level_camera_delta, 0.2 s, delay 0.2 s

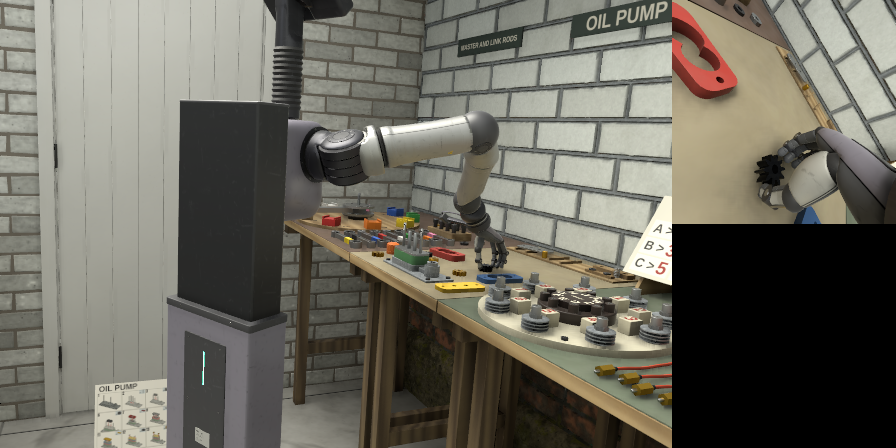R 427 334 1522, 4 100 -6, 85 0 53, 41, tips 13 14 104, 17 67 105, 4 68 105, -11 69 103. Base. Camera 1203, 1 16 99, 100 -6 0

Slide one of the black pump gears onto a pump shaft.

R500503500500500500493t500506500i500493500m500493500r500491500 B500500500
